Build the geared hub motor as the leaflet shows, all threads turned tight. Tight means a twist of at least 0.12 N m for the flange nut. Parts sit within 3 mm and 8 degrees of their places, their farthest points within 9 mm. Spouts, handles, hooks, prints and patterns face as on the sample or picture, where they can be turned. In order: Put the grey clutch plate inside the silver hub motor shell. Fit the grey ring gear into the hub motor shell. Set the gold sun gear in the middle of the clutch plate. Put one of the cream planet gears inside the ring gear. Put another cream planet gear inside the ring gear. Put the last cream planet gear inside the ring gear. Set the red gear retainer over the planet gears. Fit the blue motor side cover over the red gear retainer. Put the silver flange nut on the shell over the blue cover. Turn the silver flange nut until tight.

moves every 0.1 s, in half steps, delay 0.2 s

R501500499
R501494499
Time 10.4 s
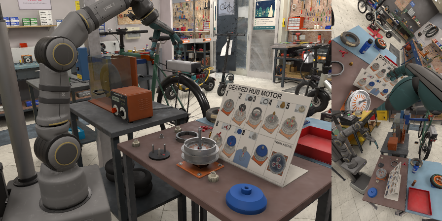C517 R499524493500600500595500533081t513490603i518589604m503590605e427517434

R501482499e500482500
R501464499e500464500
R501446499e501448501
R501434499e506446506
R501438499e504446504
R503442500e503448503
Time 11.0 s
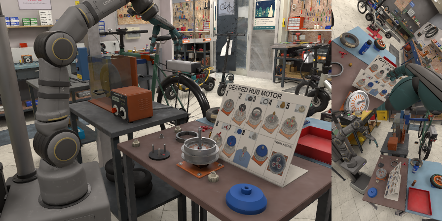C517 R499518493500600500595500533081t513490603i518589604m503590605e427510435

R503446497e500448500
R503446497e500448500
R501450499e499448499
R501460499e494446494
Re494462494
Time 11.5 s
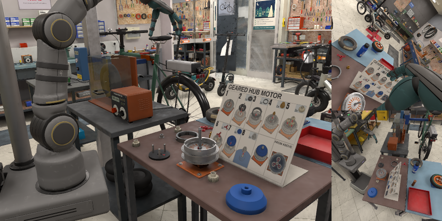C517 R499504493500600500595500533081t513490603i518589604m503590605e428499435

hold
hold
hold
hold
hold
B503502504
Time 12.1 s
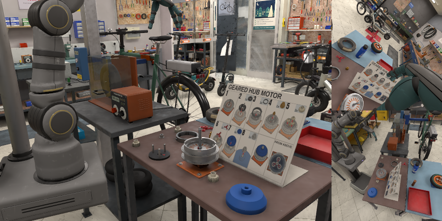C517 R499502493500600500595500533081t513490603i518589604m503590605e427494434

B512509517
B524520535
B535530551
B542537562
R501500504 B545539567
B544538565
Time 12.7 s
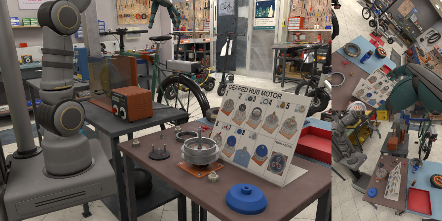C517 R498502514500600500591500542081t513490603i518589604m503590605e433494451

B538533556
B529525543
B516514525
hold
hold
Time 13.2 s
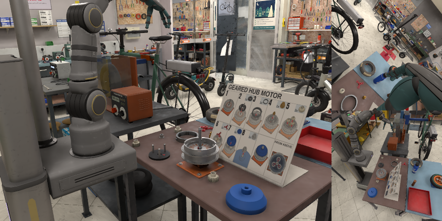C517 R490502553500600500581500559081t513490603i518589604m503590605e439494475

hold
hold
hold
hold
hold
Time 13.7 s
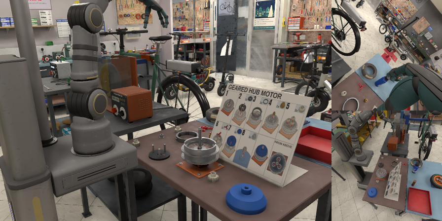C517 R489502553500600500580500560081t513490603i518589604m503590605e438494475

R503512494503492503500t500505501i500495501m500495500
R501526490504482504500
R501542482507470507500i500495501m500495500
R501552479508462509500t500505501m500499500
R501560476510456510500t500514502i500492502m500496501
R504562476510456513500t500504501i500498500m500499500
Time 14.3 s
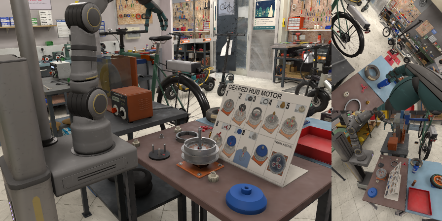C517 R489506552497600502573500568077t513495604i518584605m503585605e436494469

R503562475510456513500t500509501i500494501m500496500
R503562477507456513500t501514500i500491501m500494500
R503562477507456513500t500494499i500503499m500500499
R501562479506456514500m500502500
R503560477506456514500
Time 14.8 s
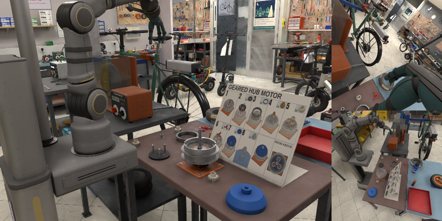C517 R489519547488599507548500588054t513510606i518574607m504579606e434494463

R503560477504456513500
R503560477504456513500
R503560480503456514500
R503562480501456516500
R503560480500456514500
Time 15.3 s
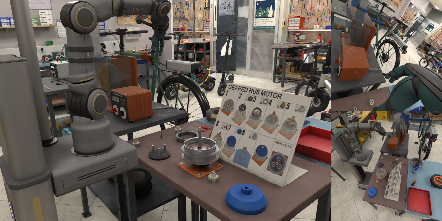C517 R489532542476597504518500598073t513497605i518582605m503582605e438494467

R501560479500456514500
R501560479500456514500
R500560480499456516500
R501560482497456514500
R501560482496458513500
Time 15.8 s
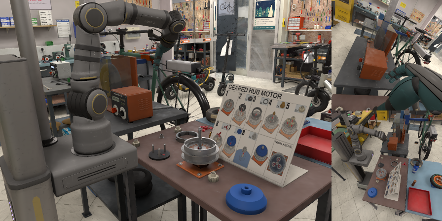C517 R489545538466594495486500599073t513497605i518582605m503582605e445495476

R501560482496458513500
R500560480494458514500
R500560480493456513500
R501558482493458513500
R500558480491458511500
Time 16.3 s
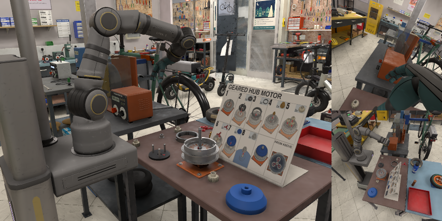C517 R488559533461590479453500588073t513497605i518582605m503582605e454500487

R499558482491458511500
R499560482491458511500
R499560482491458508500
R499558482491458508500e524538544
R499558482489458508500
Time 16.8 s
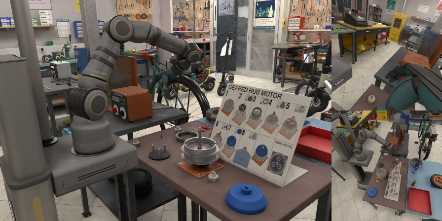C517 R488570529462585464430500572073t513497605i518582605m503582605e462507496

R499558482489458508500
R499558482487458507500
R496558482489458506500
R496558482489458506500
R496558482487458504500
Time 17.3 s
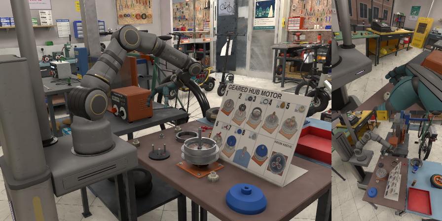C517 R488583525471580447412500547073t513497605i518582605m503582605e465515504

R499558482487458504500
R496558482489458503500
R496558482487458501500
R496556482487460501500
R496550482489464500500
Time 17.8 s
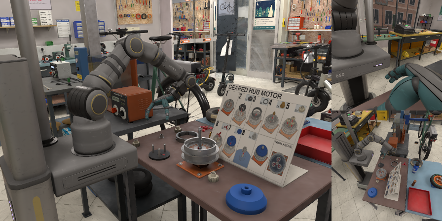C517 R488595520487573433402500518073t513497605i518582605m503582605e466522511

R497542486492470500500
R499526490494480500500
hold
hold
hold
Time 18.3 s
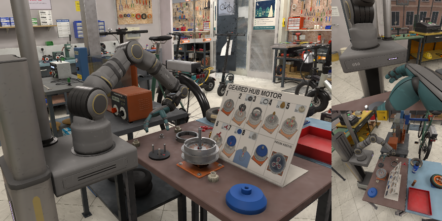C517 R487604517503568427400500496073t513497605i518582605m503582605e465527515

R500512497
R500524497e499514510
R501546496501498499500
R503560494
R503568494
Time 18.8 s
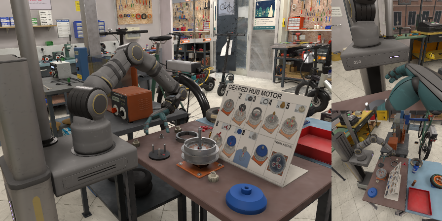C517 R487609517504568427400500495073t513497605i518582605m503582605e465529516

R501564496
R501552499
R501538499
R501522499
hold
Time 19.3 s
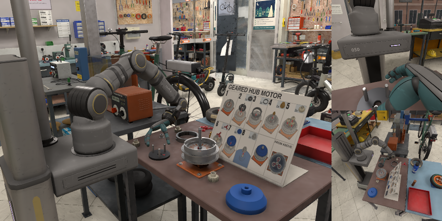C517 R488620516504568427400500494073t513497605i518582605m503582605e468536519

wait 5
R501498499
hold
hold
R501500499t500504500i500495500m500495500
R503502500t500509500i500489500m500489500
Rt500510500i500488500m500489500
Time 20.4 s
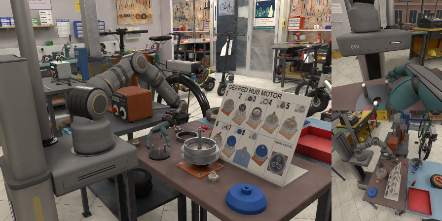C517 R488621516504569427400501494071t513497605i518581605m503581605e468537519

Rt500509500i500496500m500495500
Rt500502500m500496500
Rt500503500i500496500m500498500
Rt500510499i500490499m500495499
R500498500t501518499i499486499m500494499
R499484499
R500466497t501520498i499486499m500492499
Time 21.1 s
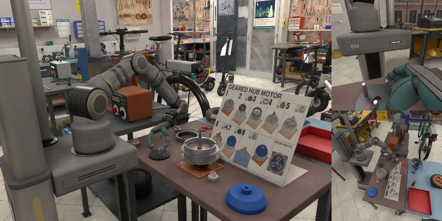C517 R488622516504569427400501494052t513506605i518570605m503571605e468537519

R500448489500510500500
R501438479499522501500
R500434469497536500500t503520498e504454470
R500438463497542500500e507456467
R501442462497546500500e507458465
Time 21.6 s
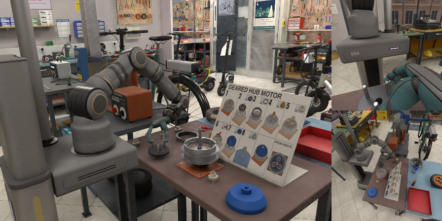C517 R488613514497568427400500504050t511506605i518569606m502570605e468530515

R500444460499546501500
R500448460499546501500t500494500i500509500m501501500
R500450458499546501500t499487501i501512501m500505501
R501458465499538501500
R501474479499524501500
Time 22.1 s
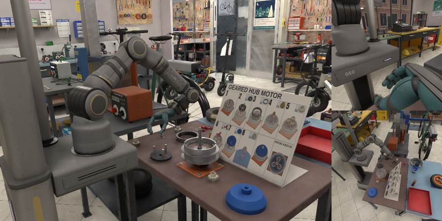C517 R487600505471568432408500540041t513513604i518567605m503567605e470521507

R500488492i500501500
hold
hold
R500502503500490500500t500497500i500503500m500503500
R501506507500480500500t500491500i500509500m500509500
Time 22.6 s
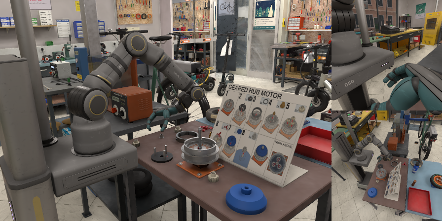C517 R487597503466567434412500547046t513510604i518569605m503569605e470519504

R503510511500466500500t500487500i500513500m500513500
R503512514500458500500t500489500
R503514514503452500500
R500514514503452500500
R503514514503452500500
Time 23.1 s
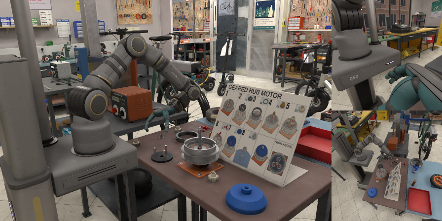C517 R487600505481567428403500525072t513497605i518582605m503581605e468520508

R503514514500452500500
R503514514500452500500
R500514514500450500500
R501514513500450500500e469502523
R500514511500452500500e467502521
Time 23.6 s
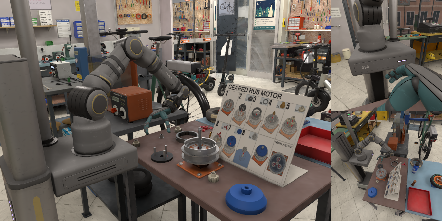C517 R488603508507568427400500490073t513496605i518582605m503582605e464522512

R501512510501458501500
R501510510501466501500
R503506506500478500500
hold
R501500499500496500500
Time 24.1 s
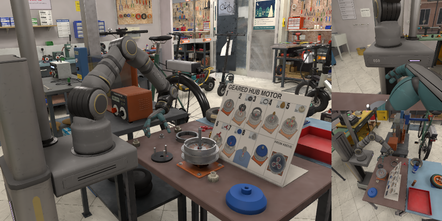C517 R489605511527568432407500462073t513496605i518582605m503582605e459522515

hold
hold
R501510499
R500524500501500499500
R499544499
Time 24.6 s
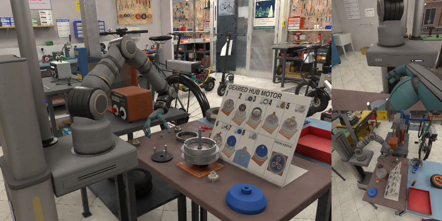C517 R489606511529568433408500460073t513496605i518582605m503582605e459522515

R499558499
R500562497
R501560499
R503548500
R500536500
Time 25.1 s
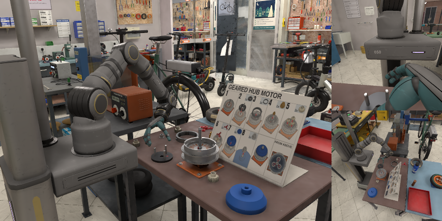C517 R489617511529568433408500460073t513496605i518582605m503582605e461529519

R500520500
hold
hold
hold
R501500499t500503500i500497500m500497500
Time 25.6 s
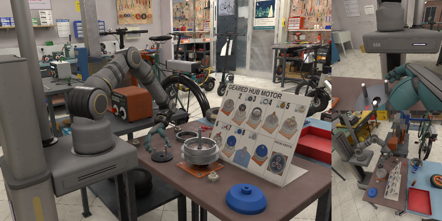C517 R489622511529568433408500460073t513496605i518582605m503582605e462532520

R503502500t500508500i500492500m500492500
Rt500512500i500488500m500488500
Rt500506500i500498500m500497500
R501500499t500506500i500497500m500498500
Rt500513500i500492500m500497500
Rt501522498i499485499m500492499
Rt501521497i499485499
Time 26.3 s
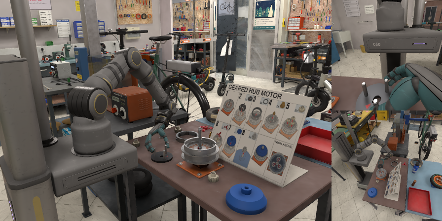C517 R489622511529568433408500460055t513506605i518574606m503574605e463532520

Rt501522497i499484499m501492499
Rm501492499
Ri499484498
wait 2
R501484499
R501470499
R501458499
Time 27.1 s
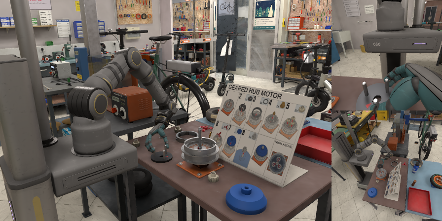C517 R489622511529568433408500460050t513508605i518571605m503571605e462532520

R500456500e486472491
R500464500
Rt504522496
hold
hold
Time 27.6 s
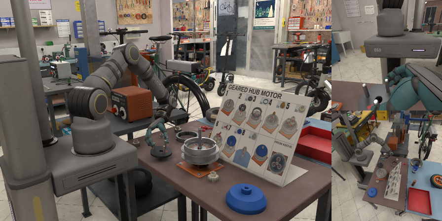C517 R489615511529568433408501460050t511508605i518571605m503571605e460527518

hold
R501492496500510500500t503521497i500487499m500494499
R503484492500520500500t503519498i500488499
R507474487499534499500t503517498i499489499m501495499
R509466483499540499500t503515499i499490499m501496500
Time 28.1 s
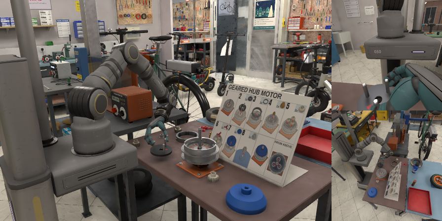C517 R489614511527568432407500463051t512508604i518571605m503571605e461527517

R509462483499546499500t503514499i499491499
R507462482499546501500t502515499
R509464480499548501500t503521497i499487499m501494499
R509464480497548500500t503523497i500486499
R507462479499548499500
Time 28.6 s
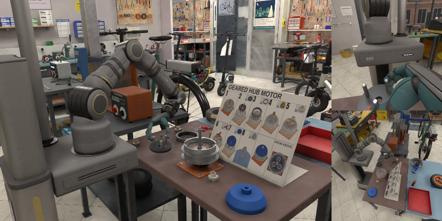C517 R490607507506568427400500492051t512507605i518571605m503571605e467524512

R507462479499548499500e514484475
R507462479499546501500
R509462480499546501500
R507462479499546501500
R509462477497548500500
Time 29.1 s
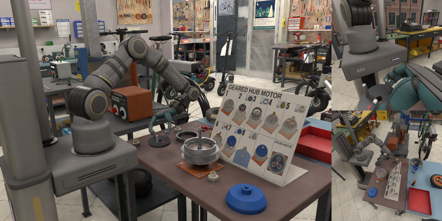C517 R491600503481567429404501526051t512508605i518571605m503571605e470521506

R507464476497548500500
R507464476499548501500
R507464479499548501500
R507462479499546501500
R506462477499546501500
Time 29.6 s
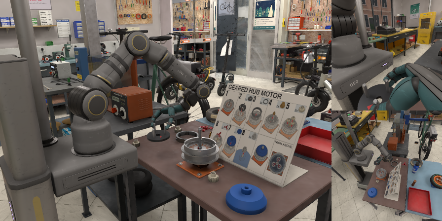C517 R491592498455567440421501561051t512508605i518571605m503571605e473517499

R507462476499546501500
R507464476499548501500
R511464475499548501500e497482472
R516468476499548501500
R524470476500546500500
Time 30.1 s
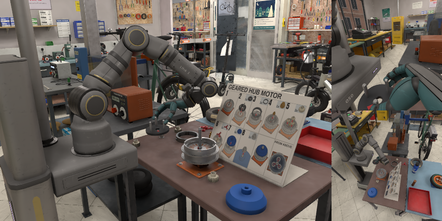C517 R492584494437566459446501584051t512508605i518571605m503571605e473512492

R534474477499546501500
R542478477499546501500
R554482477499548501500
R562488478499548501500e528512460
R572492476499548501500e534516449
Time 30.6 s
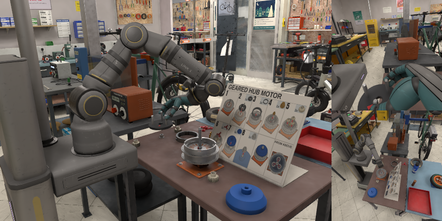C517 R498580491427565479474501597051t512508605i518571605m503571605e475512486

R579496478501546501500e537518441
R585496478500546500500e535520439
R586498479500546500500e533522439
R588498478500548500500e530526448
R585498478501548501500
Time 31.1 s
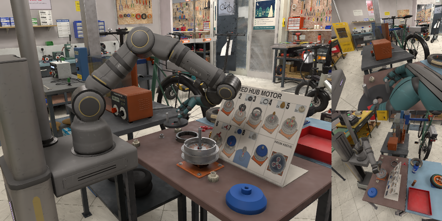C517 R514579487424565505508502600051t512508605i518571605m503571605e482516475

R575498482501542501500
R559498486500534500500
R537498492500520500500
R517498497
hold
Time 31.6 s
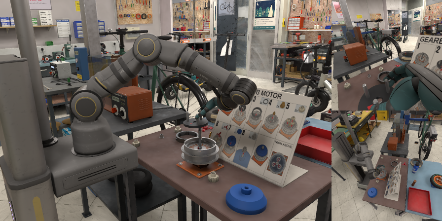C517 R530578484428564528538502593051t512508605i518571605m503571605e487521468

hold
Rt504523497i498485498m501494500
hold
hold
hold
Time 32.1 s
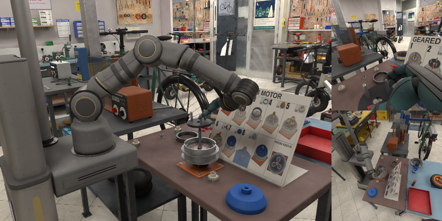C517 R531579484429564530540501592051t513508605i518571605m503571605e487521468

R499498501
hold
hold
hold
R504506499504498501500
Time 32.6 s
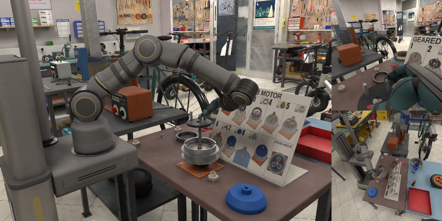C517 R531579484429564530540501592051t513508605i517571605m503571605e487521468

R506516497506496503500
R507524496
R503524497
R501526499
R500530500t502522497
